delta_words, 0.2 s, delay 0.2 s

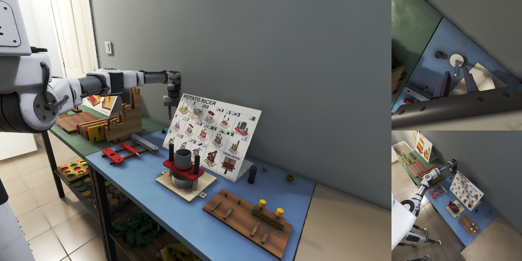R -108 344 1008, 0 100 0, 98 0 20, 30. Base. Camera 456, 2 38 92, 100 -6 0

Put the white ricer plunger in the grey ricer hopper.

R down 10 tipaway 0
